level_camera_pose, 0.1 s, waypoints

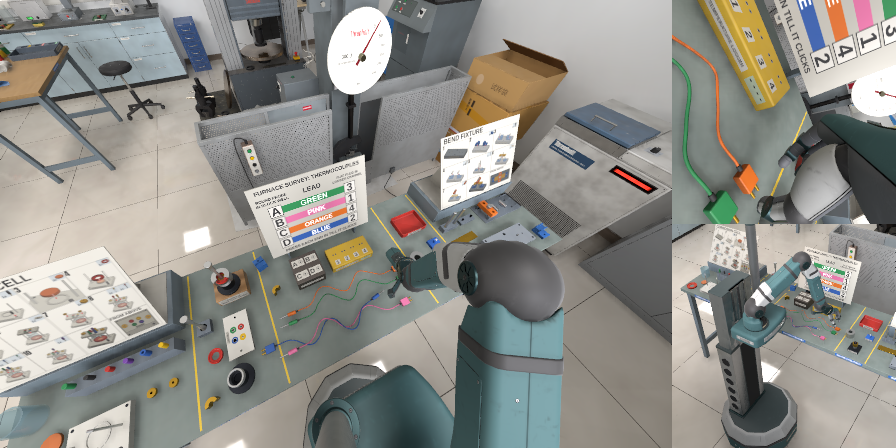R 237 786 366, 39 90 18, -42 0 91, 24, tips 15 19 124, 15 74 125, 6 44 74. Base. Head 65 55. Camera 848, 0 82 57, 100 0 0
R559696342539590518458500591024t500500500i500500500m500500500 B500500500 E500500

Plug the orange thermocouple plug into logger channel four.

R558700342539591518458500591018t500505500i500495500 E498500
